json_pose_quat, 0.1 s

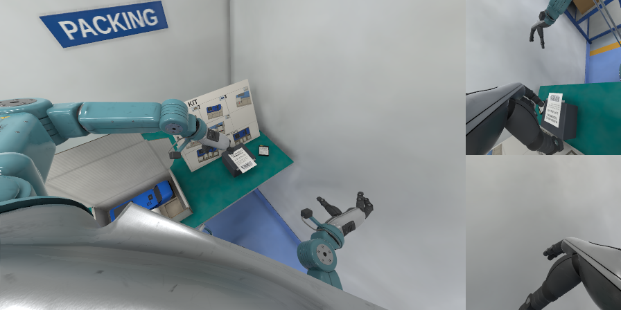R 400 -243 152, 86 0 -51, 25 -87 43, 96, tips 15 -12 123, 21 106 124, 4 106 125. L 412 192 193, 26 15 -95, -32 95 6, 49, tips 15 -3 124, 15 -90 125, 6 -44 74. Base. Head 20 54. Camera 108 25 650, 55 20 -81, 34 -94 0
{"right": {"position": [0.400, -0.243, 0.152], "rotation": [0.130, 0.838, 0.223, 0.480], "gripper": 0.096, "thumb": [0.015, -0.012, 0.123], "index": [0.021, 0.106, 0.124], "middle": [0.004, 0.106, 0.125]}, "left": {"position": [0.412, 0.192, 0.193], "rotation": [0.142, -0.155, 0.976, 0.054], "gripper": 0.049, "thumb": [0.015, -0.003, 0.124], "index": [0.015, -0.090, 0.125], "middle": [0.006, -0.044, 0.074]}, "base": [0.000, 0.000, 0.000], "head": [0.351, 0.948]}

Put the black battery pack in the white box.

{"right": {"rotation": [0.131, 0.838, 0.223, 0.480]}, "left": {"rotation": [0.142, -0.155, 0.976, 0.053]}, "base": [0.012, -0.017, -0.098]}
